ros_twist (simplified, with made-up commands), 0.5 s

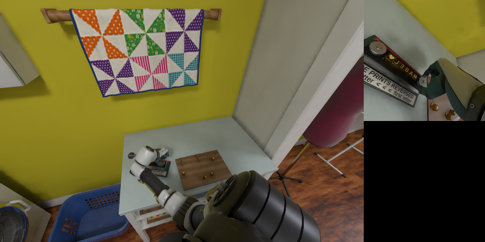R 457 -370 63, -19 -13 -97, 52 -86 1, 13, tips 15 27 124, 15 64 125, 7 45 62, -10 43 56, -22 41 51. Base. Head -50 39. Camera 48 -68 771, 51 -59 -63, -76 -65 0

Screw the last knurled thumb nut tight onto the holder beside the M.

twist: {linear: {x: 0.001, y: 0.020, z: 0.001}, angular: {x: 0.21, y: -0.34, z: 0.00}}
gripper: {position: 0.018}
thumb: {thumb_x: 0.002, thumb_y: -0.011, thumb_z: 0.002}
index: {index_x: 0.000, index_y: 0.011, index_z: 0.002}
middle: {middle_x: 0.000, middle_y: 0.000, middle_z: 0.000}
ring: {ring_x: 0.000, ring_y: 0.000, ring_z: 0.000}
little: {little_x: 0.000, little_y: 0.000, little_z: 0.000}
cmd_vel: {linear: {x: 0.000, y: 0.000}, angular: {z: 0.000}}
head: {pan: 0.00, tilt: 0.00}
